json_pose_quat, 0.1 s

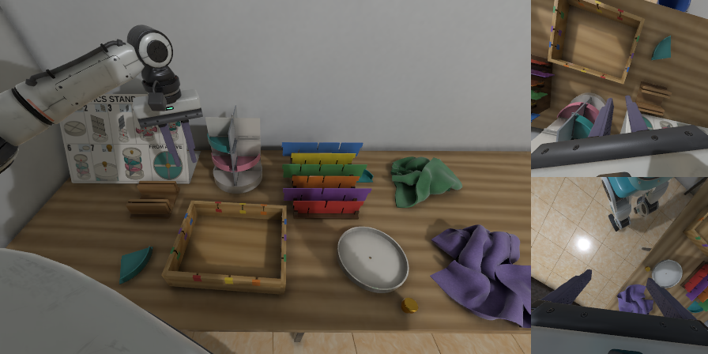R 310 -290 344, 0 0 -100, 58 81 0, 128. L 456 433 209, 0 1 -100, -75 66 0, 29. Base. Camera 143 38 582, 64 33 -69, 46 -89 0
{"right": {"position": [0.310, -0.290, 0.344], "rotation": [0.000, 0.306, 0.952, 0.000], "gripper": 0.128}, "left": {"position": [0.456, 0.433, 0.209], "rotation": [0.004, -0.414, 0.910, 0.002], "gripper": 0.029}, "base": [0.000, 0.000, 0.000]}

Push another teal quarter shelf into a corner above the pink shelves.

{"right": {"rotation": [0.001, 0.306, 0.952, 0.000]}, "left": {"position": [0.409, 0.434, 0.183], "rotation": [0.000, -0.342, 0.940, -0.002]}, "base": [0.000, 0.000, -0.001]}
